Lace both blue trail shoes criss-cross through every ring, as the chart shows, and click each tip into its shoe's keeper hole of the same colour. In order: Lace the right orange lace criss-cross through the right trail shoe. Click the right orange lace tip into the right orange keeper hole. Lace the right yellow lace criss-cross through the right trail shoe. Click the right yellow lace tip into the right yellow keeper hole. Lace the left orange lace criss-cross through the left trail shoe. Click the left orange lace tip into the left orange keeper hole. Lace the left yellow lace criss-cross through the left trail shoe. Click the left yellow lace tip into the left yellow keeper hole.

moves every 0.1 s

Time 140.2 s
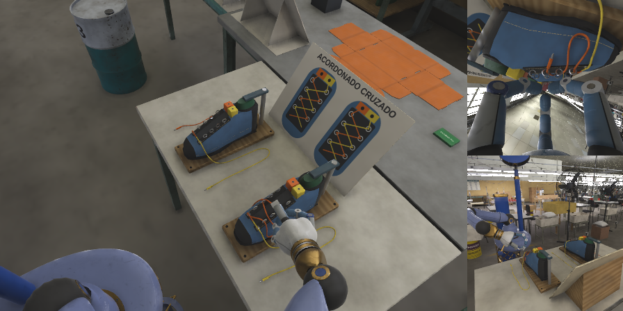C552 R536673343480547586402496479012t500486632i513507633m488507632e488638235

R507509493517485507500e520570509
R503505497510492504500e511540509
R501502500505497502500e504517504
hold
R500500500
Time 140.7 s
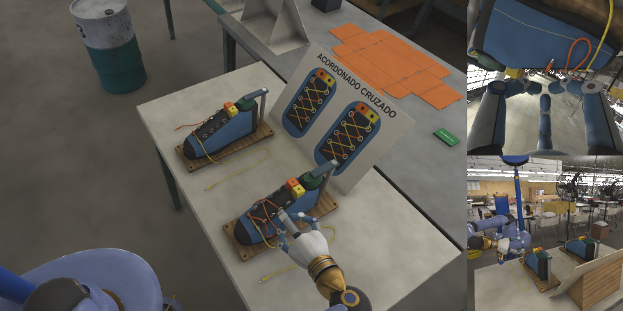C552 R537675341465531589406494465012t500486632i513507633m488507632e493657238

R500501500499500501500
R499506500497504503500e498504496
R499514500494508506500e495507492
R498518502493510507500e494503491
R498519506493509507500e496499494
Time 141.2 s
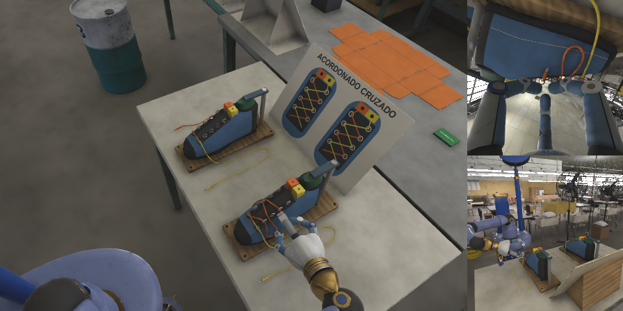C552 R537680342471535589404485475012t500486632i513507633m488507632e491659235

R498514510495506504500
R498509512
R497505512
R497502510
R498501506
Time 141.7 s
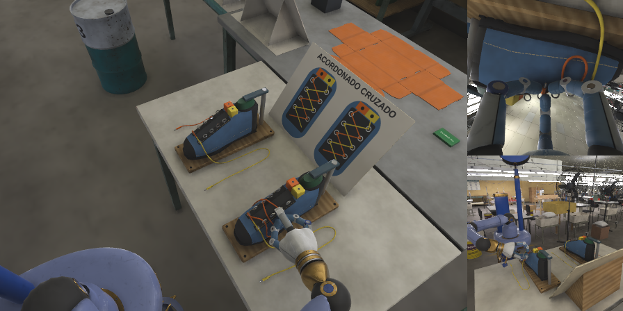C552 R536685347474537589404481481012t500486632i512507632m488507631e492658236

Rm499500501
Rm499500502
Rt500505500i497499501m502498502
hold
Ri497499501m503498501
